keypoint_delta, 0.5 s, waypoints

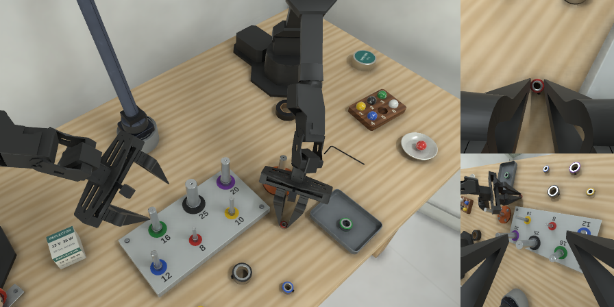R -133 592 370, 58 80 12, -46 44 -77, 66. L 120 792 436, -19 86 -47, -93 -1 37, 15. Camera 807, 0 79 62, 100 0 0

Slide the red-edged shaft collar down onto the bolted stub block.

R459496471509500485498500492 L487450490492498506481499503
